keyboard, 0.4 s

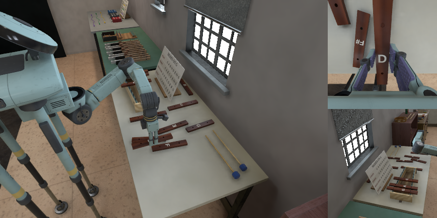R -66 735 657, 1 100 0, 34 -1 -94, 31. Base. Camera 819, -1 63 77, 100 1 0

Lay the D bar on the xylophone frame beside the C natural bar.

> a24 r14 w96 x31
